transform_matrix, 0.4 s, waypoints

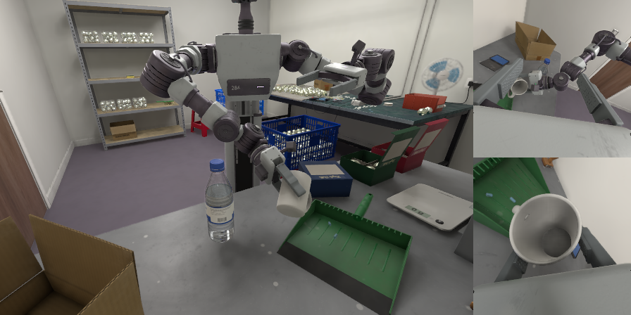R 643 46 124, 78 42 -47, 54 -7 84, 70. L 486 133 377, 43 -89 -17, -88 -46 16, 104. Camera 1099 -145 451, -91 8 -40, 10 99 -2
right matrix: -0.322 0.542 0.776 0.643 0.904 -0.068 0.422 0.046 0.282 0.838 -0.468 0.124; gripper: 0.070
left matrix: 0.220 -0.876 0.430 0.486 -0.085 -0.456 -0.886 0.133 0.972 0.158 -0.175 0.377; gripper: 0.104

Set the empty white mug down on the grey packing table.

right matrix: -0.130 0.760 0.637 0.595 0.777 -0.322 0.541 0.034 0.616 0.565 -0.548 0.109; gripper: 0.061
left matrix: 0.219 -0.876 0.430 0.486 -0.086 -0.457 -0.885 0.133 0.972 0.156 -0.176 0.377
